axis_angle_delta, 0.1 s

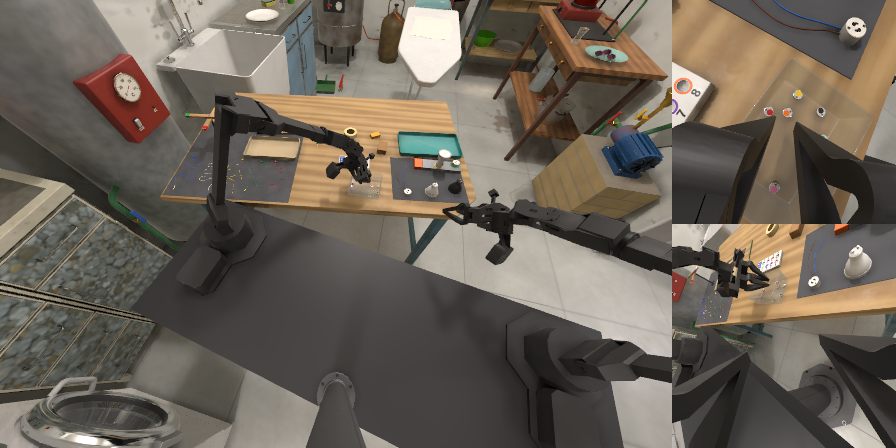R 301 -147 181, 31 69 -65, 60 -67 -43, 66. L 455 134 44, 24 -39 -89, -86 -52 0, 19. Camera -144 25 691, 48 19 -85, 37 -93 0

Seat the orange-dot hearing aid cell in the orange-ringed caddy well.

right position: 0.0 0.0 0.0
left position: 0.1 -0.2 -1.0; rotation: 0.35 0.80 0.49 0.4
